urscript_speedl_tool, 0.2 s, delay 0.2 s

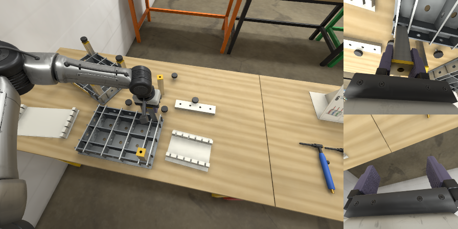R 539 398 53, 0 100 0, 92 0 -39, 94. L -86 536 342, 8 100 6, -98 7 20, 32. Base. Head 23 60. Camera 708, 0 87 50, 100 0 0

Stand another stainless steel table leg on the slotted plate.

speedl(in_tool([0.000, 0.000, 0.000, 0.00, 0.00, 0.00]), a=5) # right
rq_move(0) # right
speedl(in_tool([0.012, 0.013, -0.001, 0.00, 0.00, 0.00]), a=5) # left
rq_move(255) # left
set_base([0.000, 0.000, 0.00])
set_head([0.00, 0.00])
